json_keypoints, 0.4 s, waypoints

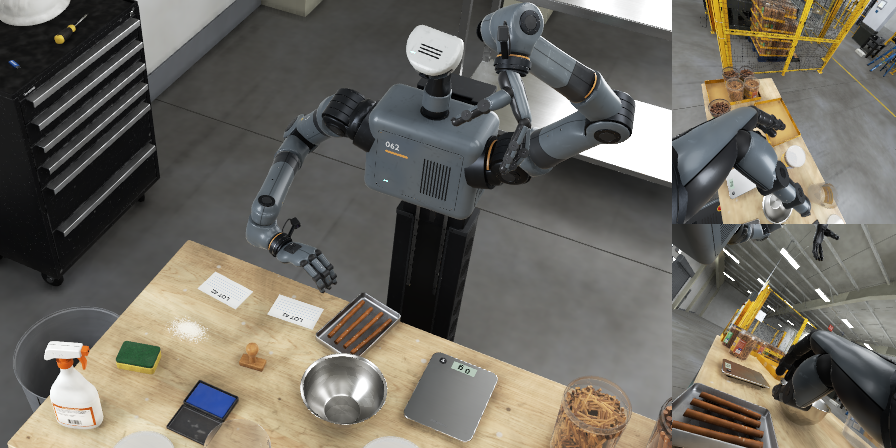R 336 -128 1023, 14 74 -66, 30 60 74, 13, tips 17 32 123, 25 61 124, 6 62 124, -14 62 121. L 464 220 1676, 65 -43 -63, -21 -89 40, 96, tips 17 13 122, 29 -106 123, 6 -107 125, -18 -107 121. Camera 1728 506 2653, -67 -30 -68, -44 90 4
{"right": {"points": [319.2, -217.0, 1101.5, 331.1, -138.0, 1010.4, 341.1, -118.0, 1035.2], "thumb": [16.5, 31.8, 123.4], "index": [24.8, 61.4, 124.3], "middle": [5.6, 61.9, 124.5], "ring": [-13.9, 62.0, 121.2]}, "left": {"points": [385.9, 271.0, 1751.5, 451.8, 167.7, 1699.0, 475.8, 271.5, 1653.1], "thumb": [16.9, 12.8, 121.9], "index": [29.1, -106.1, 123.4], "middle": [5.6, -107.0, 124.6], "ring": [-18.0, -107.0, 121.0]}}

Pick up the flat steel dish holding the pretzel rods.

{"right": {"points": [282.2, -207.9, 1064.9, 299.9, -131.5, 972.6, 305.4, -109.9, 997.6], "thumb": [16.6, 31.7, 123.7], "index": [24.4, 61.6, 124.3], "middle": [5.6, 62.0, 124.6], "ring": [-14.3, 61.9, 121.3]}, "left": {"points": [386.0, 271.1, 1751.4, 451.8, 167.7, 1699.0, 476.0, 271.4, 1653.1], "thumb": [16.8, 12.7, 121.9], "index": [29.1, -106.0, 123.5], "middle": [5.6, -106.9, 124.6]}}
